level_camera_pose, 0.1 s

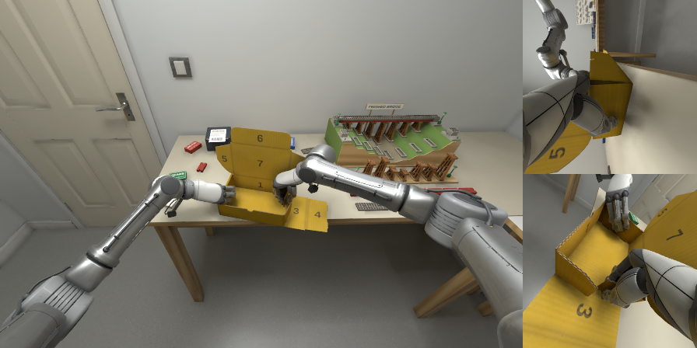R 87 611 549, 8 100 2, -94 7 33, 0, tips 17 41 134, 24 56 135, 7 56 134, -12 55 131. L -132 598 570, 33 63 71, -94 11 33, 6, tips 17 -42 132, 25 -63 135, 7 -64 134, -11 -65 131. Base. Camera 1481, 0 66 75, 100 0 0
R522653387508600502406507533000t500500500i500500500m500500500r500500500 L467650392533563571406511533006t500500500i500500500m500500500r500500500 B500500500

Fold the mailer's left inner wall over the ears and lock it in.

R522653387509600502407508537000t500499500i499500500m500499499r500499499 L467653393533561572407511534001t500492497i499505498m500502500r500501499
